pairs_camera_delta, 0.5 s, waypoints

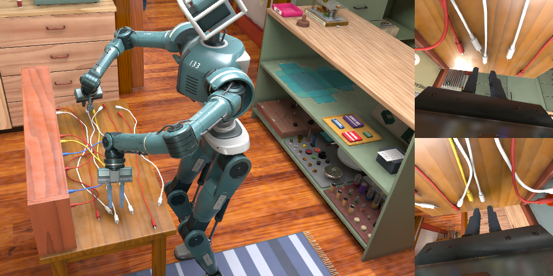R -534 -154 1950, -32 35 88, -88 22 -41, 17. L -303 219 1459, 3 100 2, 99 -3 16, 25. Base. Camera 1979, 7 -81 -58

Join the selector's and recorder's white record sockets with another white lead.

R: position x=-6 y=+31 z=+34 rotation rx=+0.3 ry=+0.2 rz=+0.6 | L: position x=-2 y=+41 z=+21 rotation rx=+0.1 ry=+0.4 rz=-0.6 | base forward=+0 left=+0 turn_left=+0.0
